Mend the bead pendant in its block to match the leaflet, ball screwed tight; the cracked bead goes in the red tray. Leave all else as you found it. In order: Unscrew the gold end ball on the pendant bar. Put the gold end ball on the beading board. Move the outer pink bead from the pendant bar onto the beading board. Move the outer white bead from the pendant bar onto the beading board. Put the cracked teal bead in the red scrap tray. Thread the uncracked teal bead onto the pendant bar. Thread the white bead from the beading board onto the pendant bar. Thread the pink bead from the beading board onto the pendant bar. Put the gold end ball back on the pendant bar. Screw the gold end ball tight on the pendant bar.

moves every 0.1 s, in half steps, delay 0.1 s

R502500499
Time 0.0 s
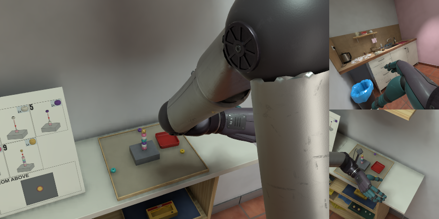C535 R561595386557550566582474449096t515488623i521606624m504606625r487607622l472604602e526515308

R502496499
R502488499e500488500
R504474498e500474500
R504460498e500460500
R504450498e502452499
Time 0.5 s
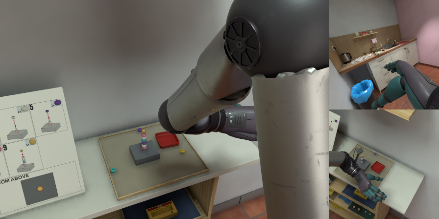C535 R561593386557550566582474449096t515488623i521606624m504606625r487607622l472604602e526513308

R502438499e506446495
R502436499e506444495
R502442499e503446496
R502448499e500448500
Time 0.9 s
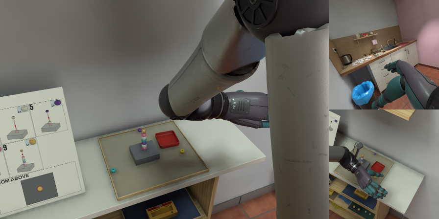C535 R561583386557550566582474449096t515488623i521606624m504606625r487607622l472604602e527504307

R502448499e500450500
R502450499e500450500
R504448498e500450500
R503452496e498450501
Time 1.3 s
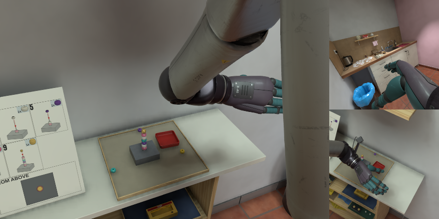C535 R561574386557550566582474449096t515488623i521606624m504606625r487607622l472604602e527495307

R503450496e498450501
R502450499e498450501
R502448499e500450500
R502450499e500450500
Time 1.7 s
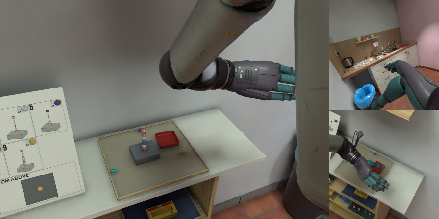C535 R561566386557550566582474449096t515488623i521606624m504606625r487607622l472604602e527486307

R504450498e500450500
R504450498e498450501
R502448499e500448500
R502450499e498450501
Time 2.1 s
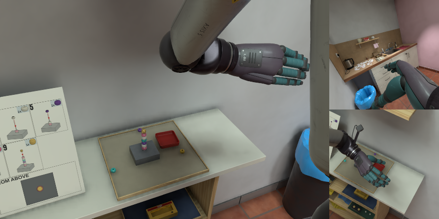C535 R561557386557550566582474449096t515488623i521606624m504606625r487607622l472604602e527478307

R502456499e497452504
R504466498e493458508
hold
hold
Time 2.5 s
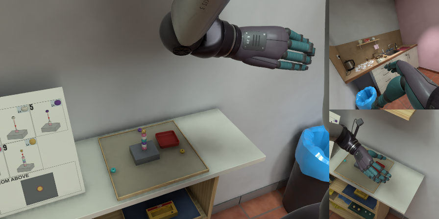C535 R561549386557550566582474449096t515488623i521606624m504606625r487607622l472604602e527469308

hold
R502496499
hold
hold
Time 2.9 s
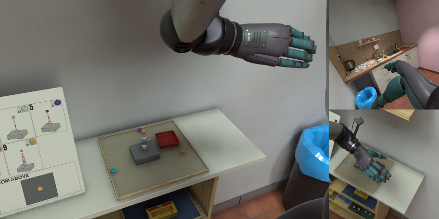C535 R561548386557550566582474449096t515488623i521606624m504606625r487607622l472604602e526468308

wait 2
Ri501500500r500487501l500497502
Ri502500500m501500500r500460494l502476507
Rm502500500r502439468l506444494
Ri502500500m502500500r503449451l507439465
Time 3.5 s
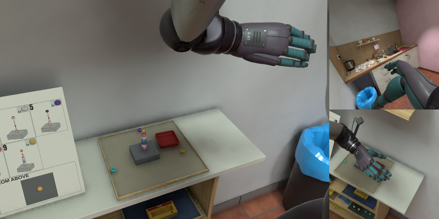C535 R561548386557550566582474449096t515488623i522605624m504606625r487590622l472598606e526468308

Rr502475452l504461454
Rr501495474l502490464
Rl500501488
Rt500502501i500497501m500498500r500500498l501501495
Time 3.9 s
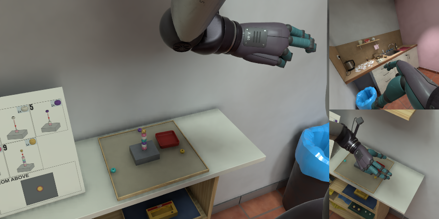C535 R561548386557550566582474449096t515488623i524605624m506606625r490540569l478538565e526468308

R499500503502496495500t500512501i500485501m500488500r500500499
R493502513503488487500
R487506522505480479500t500513501i500489500m500488500
R479506530506474472500t500512500i500490500m500488500
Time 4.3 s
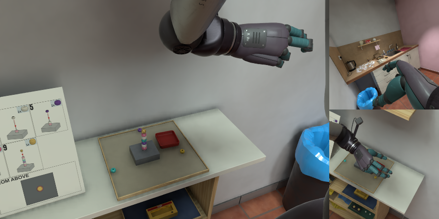C535 R561548387557548567582472451082t515497624i524592626m506597625r490540566l479539560e525469309

R475508535507470470500t500513500i500489500m500488500
R471510537506468468500t500511500i500489500m500488500
R471512537505468469500t500511500i500489500m500488500
R469512536505466469500t500510500i500488500m500488500
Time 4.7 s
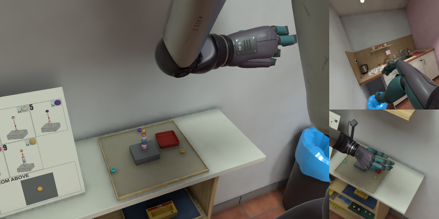C535 R556549393552536578584459463055t515512624i524580626m506583625r490540566l479539560e518473313

R465512533503466470500t500509500i500487500m500488500
R462514532503466470500t500509500i500493500m500490500
R461518533500466469500t500509500i500496500m500495500
R460520531500464469500t500504500m500497500
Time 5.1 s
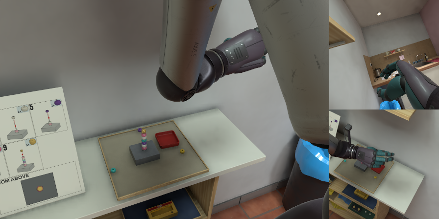C535 R549551400541525588580444479029t515523625i524566626m506568626r490540566l479539560e510479318

R457522530498462470500i500498499
R456524529497462472500t500501500i500499500
R455528527496464473500t500502500
R454530525493464472500
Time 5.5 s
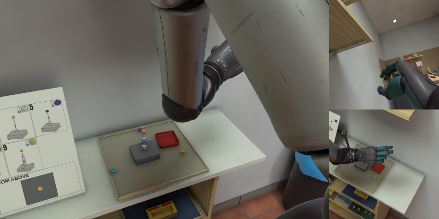C535 R541555406525520595571429496023t515527625i524564625m506565626r490540566l479539560e502487322

R452532524493464472500
R453534521493464472500
R453536521491464473500
R453538519489462474500
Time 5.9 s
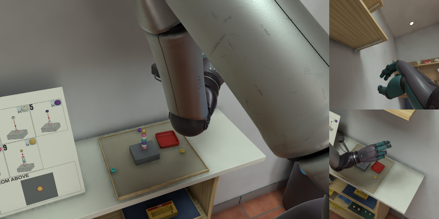C535 R532560411508521597557419513021t515529625i524564626m506565626r490540566l479539560e497494326

R453540517487462473500
R453544512485464474500
R453546512485464474500
R453548510485464474500
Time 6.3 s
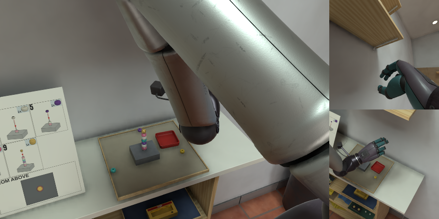C535 R522568414490529595538413530021t515529625i524564626m506565626r490540566l479539560e493501328

R457550508483466475500
R458552505483466475500
R459554503480466474500e483532506
R460554500480466474500e482530504
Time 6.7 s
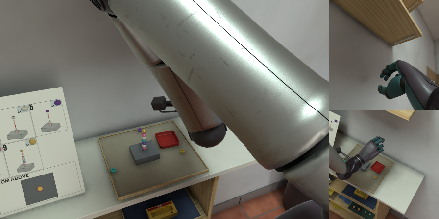C535 R513577416476540588516412545021t515529625i524564626m506565626r490540566l479539560e490506330

R462556499479466475500
R464558495477468476500
R469558495477468476500
R470558493477470476500
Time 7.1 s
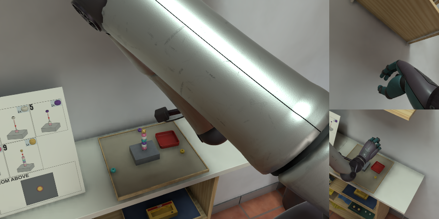C535 R505588415467555576493418556021t515529625i524564626m506565626r490540566l479539560e488511331

R470560490476470474500
R471560487476470474500
R475560486474470475500e491520500
R478560487474472475500
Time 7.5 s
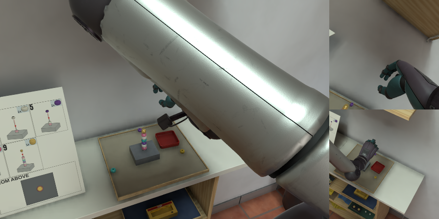C535 R499599413464571561470429564021t515529625i524564626m506565626r490540566l479539560e487515332

R482552487478476478500
R486540489482480482500
R492526493487486488500
R498512496
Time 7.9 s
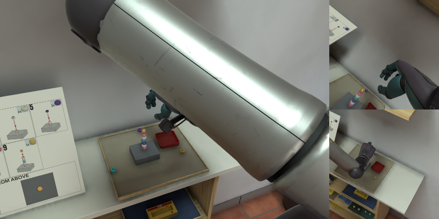C535 R496609410466583545451444567021t515529625i524564626m506565626r490540566l479539560e485518332

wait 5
R504498498
hold
hold
R502498499
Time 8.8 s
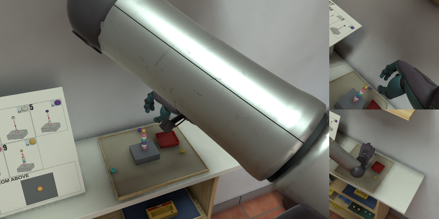C535 R495611410467585541447447567021t515529625i524564626m506565626r490540566l479539560e486518333

hold
R502498499
hold
R502500499496504502500
R501502497492510506500
R499504498485516510500
R498508496480522514500
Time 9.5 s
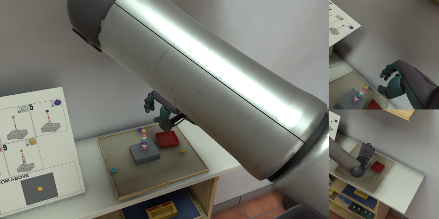C535 R495611410467585540449448569021t515529625i524564626m506565626r490540566l479539560e486517332

R499508498477528516500
R498510496475530517500
R498510496473532518500
R498510496473532518500
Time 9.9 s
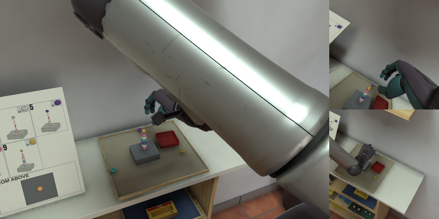C535 R494613409465587534465454582021t515529625i524564626m506565626r490540566l479539560e488513332

R498510496473532518500e510476493
R498510496473530518500
R497510495473530518500
R498510496473532518500
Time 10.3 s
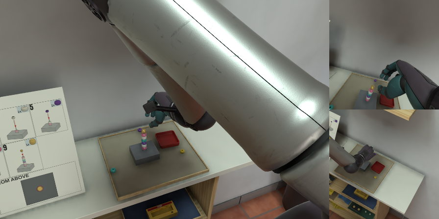C535 R494615409461588527486466593021t515529625i524564626m506565626r490540566l479539560e490508331

R500512496473532518500
R498510496473532518500
R498510496473530518500
R498510496475530517500
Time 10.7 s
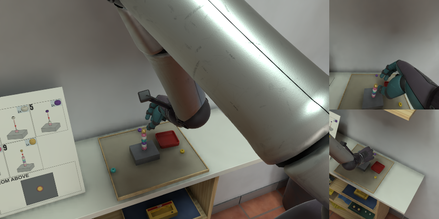C535 R493617408456587521508481598021t515529625i524564626m506565626r490540566l479539560e493504332

R501510497479526515500
R500506496483520511500
R501504497488514508500
R499502498492508506500
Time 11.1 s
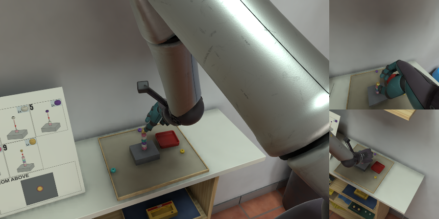C535 R492619407450585516525496597021t515529625i524564626m506565626r490540566l479539560e498500333

hold
R502498499498502501500
hold
hold
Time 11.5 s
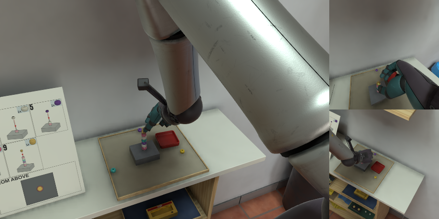C535 R492619407449585515529500596021t515529625i524564626m506565626r490540566l479539560e499499334

hold
R496510502
R489522505
R486532507
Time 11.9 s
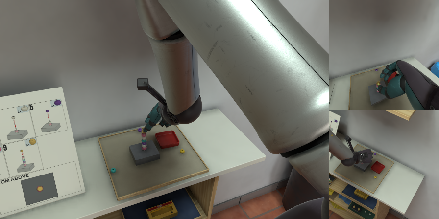C535 R492619407449585515529500596021t515529625i524564626m506565626r490540566l479539560e499500334

R486532507
R491520504
Re487514500
hold
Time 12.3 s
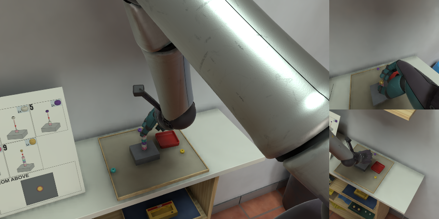C535 R489625408449585515529500596021t515529625i524564626m506565626r490540566l479539560e496505336

R502500499t500506500i500494500m500495500
hold
Ri500493500m500494500
R502498499t500505500i500493500m500494500
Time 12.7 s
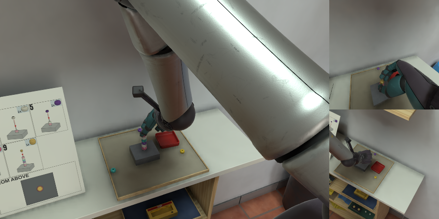C535 R489625408449585515529500596013t515533625i524560626m506562626r490540566l479539560e495505335

Rt500501500i500493500m500494500
Ri499498499m500494499
Rt500506498i499495498m500498499
Rt501516495i498492497m500495497r500501498l500500498
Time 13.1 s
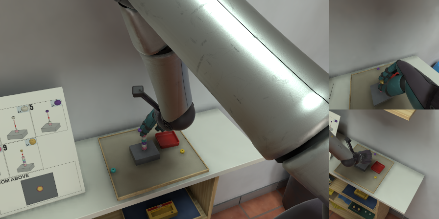C535 R489625408449585515529500596008t515533625i525556627m506556626r490540566l479539560e495505335

Rt502524491i497488495m500492495r500500497l501500497
Rt502519493i497490496m500493496r500500497
Rt502518494m499492496r500500497l501500497
Rr500500497
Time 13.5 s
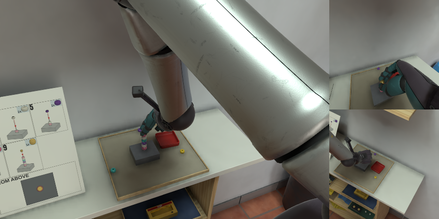C535 R489625408449585515529500596005t515536624i524555626m507556625r490540564l479539558e495505335

Rr500500497l500500497
hold
Rt502518493i498489496r500501497l500501498
Rt502519493m500491496l500501498
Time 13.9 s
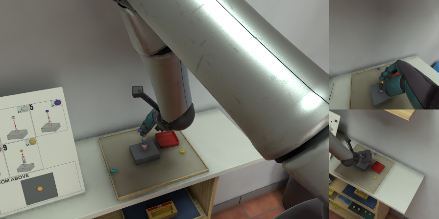C535 R488625408449585515529500596005t515536625i524555626m506556625r490540560l479539555e495505335

R504498500500498500500r500501497
R503498501500484500500t502520493l500501498
R504498503500470500500r500501498
R504498504501458502500t503522491i497488495m500489495l500501499
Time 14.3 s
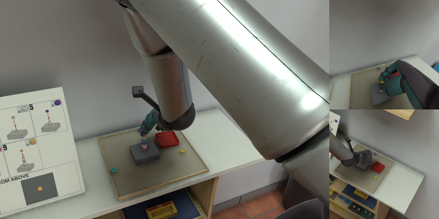C535 R489625408449585514526500596004t515536625i525555626m506556625r490541557l479540552e496505336

R504498504501454502500t503524490r499501499l500501499
R503498505499454503500t502524490i496488495r499502499
R502498504498454501500
R502498504500452500500m499491495e547508537
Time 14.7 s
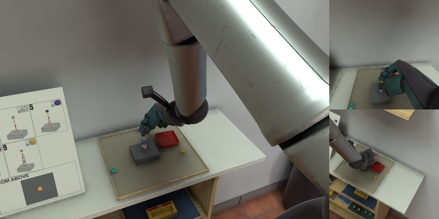C535 R489625409447585501501499600004t517536625i525554626m507555625r490542556l478541551e506504345

R500498504500452500500
R500498504500452500500t499524490i497487495m499493497
R502496504500454500500
R501496502501454502500
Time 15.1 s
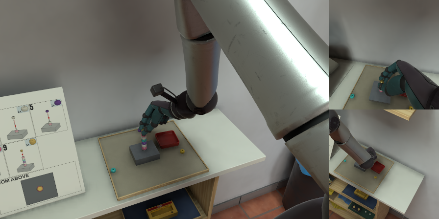C535 R489625409449585486473500596004t518535625i524555626m507553624r490543556l478542551e514506351

R501498502499454503500
R499498503498454501500t497525490m500495498
R500498504500454500500
R499496503500454500500
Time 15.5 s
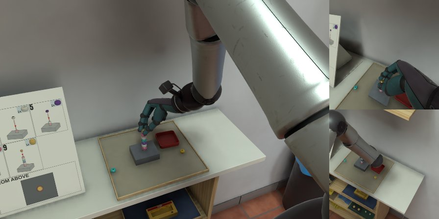C535 R489625409455585473448500585003t519536625i524555626m506553624r490543556l478542551e517510355

R499498503500454500500t495517493i497490496m500498499
R499498503500454500500
R497498504500454500500
R497498504500454500500t499519493i497489496m500493497
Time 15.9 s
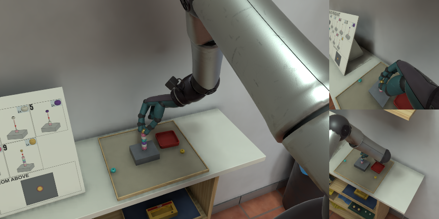C535 R489625409464585461426500568004t515536624i524555626m506555625r490543556l478542551e518515358

R499500503500456500500t500515495i498491497m500494497
R501500502500470500500t500505499i500497499m500498499
Rt500499500i500501500m500501500
Rt500497500i500504500m500503500
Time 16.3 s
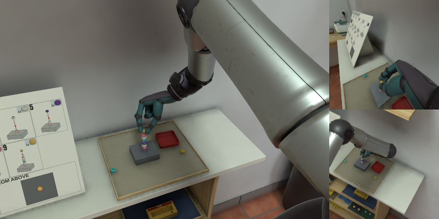C535 R488625410476585453411500546005t515536624i525555626m507556625r490543556l478542551e519522361

R502498499t500495500i499505500m500505500
Rt500492500i500511500m500509500r500498504l500499504
Rt500495500i499509498m500507500l500499503
Rt500498500i499505499m500503500r500498507l501498506
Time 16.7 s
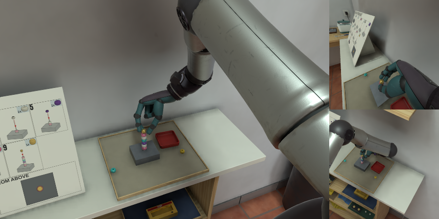C535 R489625410476585453411500545016t515531625i524562626m507562625r490543556l478541551e519523361

Ri499499499r500500504l501499503
Rr500500504l500500503
R499498498502500499500i500498500l500500502
R498498496513500494500r500500502l501499502
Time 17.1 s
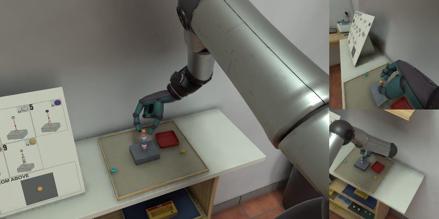C535 R489625410476585453411500545021t515529625i523566625m507565625r490541563l478540557e519523361

R497496495527500487500r500500502l501499502
R497494490538500481500
R496494488541500479500r500499501
R497494490541500479500
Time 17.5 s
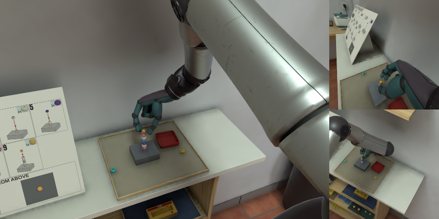C535 R488625410481591464411500545021t515529625i524565625m507565625r490541565l479539559e515517357

R498496492541500479500
R498496492543498479500
R499496489539498480500
R500496491528500484500
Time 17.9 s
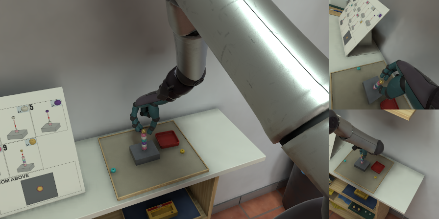C535 R488625409493599488411499545021t515529625i524565625m507565625r490540566l479539559e510508349

hold
hold
R502500499
hold
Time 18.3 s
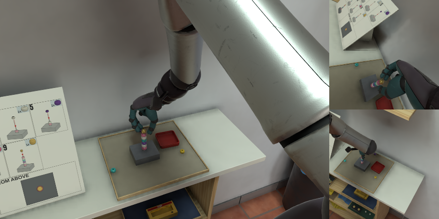C535 R488624409500600500411500545021t515529625i524565625m507565625r490540566l479539559e507504345

hold
R501500497
R500500496t500506500i500496500m500495500
hold
Rt500506500i500495500m500495500
Rt500505500i500495500m500495500
Rt500505500i500495500m500495500
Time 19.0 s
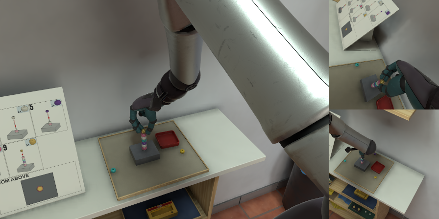C535 R488625408500600500411500545011t515534625i524561625m507560625r490540566l479539559e507504345

Rt500500499i500495500m499500500
Rt500502499i500498500m500499499
Rt501510497i499497499m500496498
Rt502516495i499495498m500493497r500500497l501500497
Rt502516495m499493497
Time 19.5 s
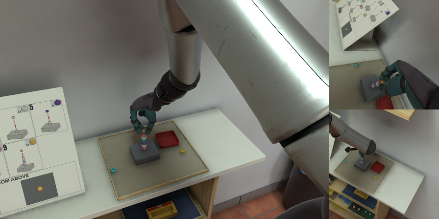C535 R488625409500600500411500545007t515536625i524557626m507558625r490540566l479539559e507504345

Rt501515495r500500497
Rr500500497l501501497
Ri498494498
Rr500500497
Rr500501497l500500498
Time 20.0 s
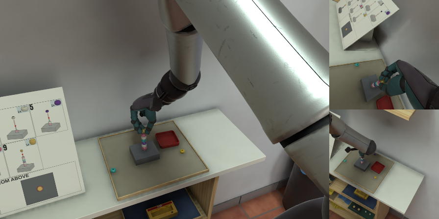C535 R488625408500600500411500545005t515537624i524557626m506557625r490540561l479540555e507504345

hold
R502498499501496502500
R502498499501476502500r500501498l500501498
R502498499500452500500
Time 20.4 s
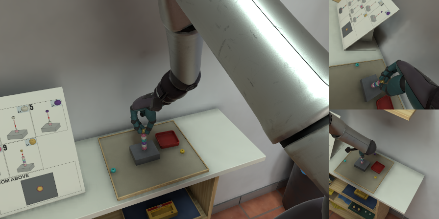C535 R488625408500600500410500544005t515537624i523557626m506557625r490541558l479540553e507504345

R504498498500428500500i499493497
R504498498500414500500t501517494m500493497r500501499l500501499
R504498498500406500500t502518493i499492496m500492497
R501498497500404500500t502519493i498491497r499501499
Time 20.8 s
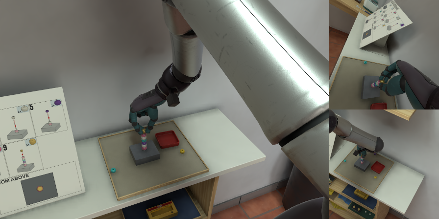C535 R488625409500600501400500503005t515537624i524557625m506557625r490542557l478541551e509509350

R501498497500412500500
R501498497498424501500t501518493m500492496
R503498496498452501500
R503498496497476499500
